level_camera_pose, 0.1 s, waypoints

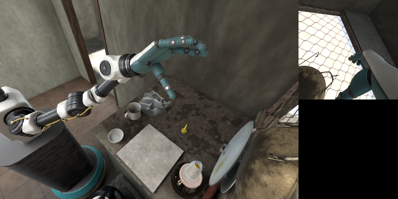R 93 183 258, 67 10 -73, 51 -78 36, 96, tips 15 -12 123, 21 106 124, 4 106 125, -13 107 122, -28 104 102. Camera 707, 3 72 69, 100 -4 0
R523546314567510427551422536096t500500500i500500500m500500500r500500500l500500500

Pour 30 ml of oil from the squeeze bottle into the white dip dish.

R522544303560480423542425551096
